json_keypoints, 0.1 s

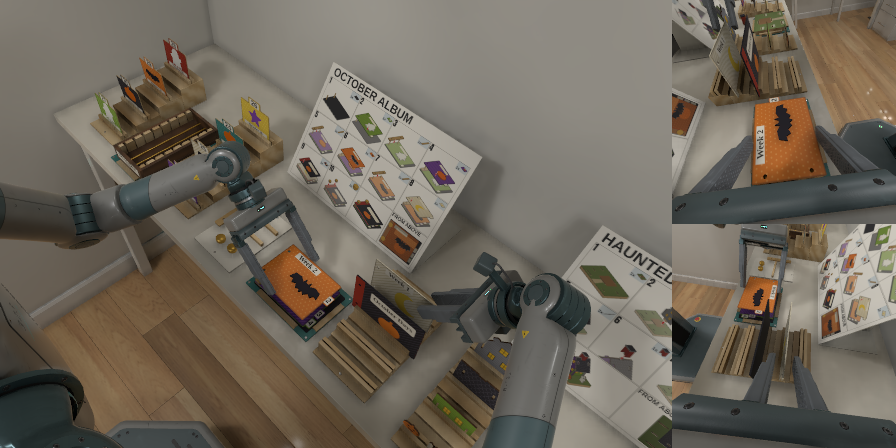R 640 -261 138, 0 61 -79, 100 -1 0, 30. L 541 11 55, -1 -69 -73, -100 1 0, 109. Base. Camera 170 -423 922, 47 41 -78, 70 -71 5
{"right": {"points": [639.9, -334.2, 233.1, 615.2, -260.4, 138.4, 665.6, -260.7, 138.4]}, "left": {"points": [541.5, 92.9, 142.0, 476.0, 11.4, 54.3, 605.4, 9.8, 54.7]}, "base": [0.0, 0.0, 0.000]}

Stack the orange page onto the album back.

{"right": {"points": [639.2, -332.6, 225.2, 614.6, -258.7, 130.5, 665.0, -259.1, 130.5]}, "left": {"points": [541.9, 92.8, 141.8, 478.5, 11.5, 54.2, 603.4, 9.8, 54.5]}, "base": [0.1, -0.1, 0.000]}
